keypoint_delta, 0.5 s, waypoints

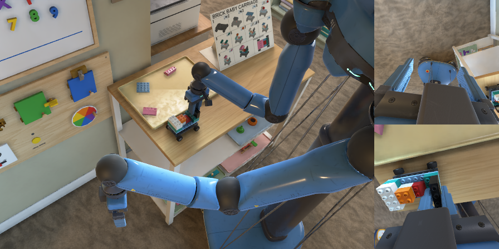R 118 1049 885, -2 100 -1, 79 2 62, 21. L -125 894 364, 0 100 0, -16 0 99, 94. Base. Camera 1155, 7 79 60, 100 -8 0

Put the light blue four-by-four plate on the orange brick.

R499476502495500495505500503 L500500500 B500500500
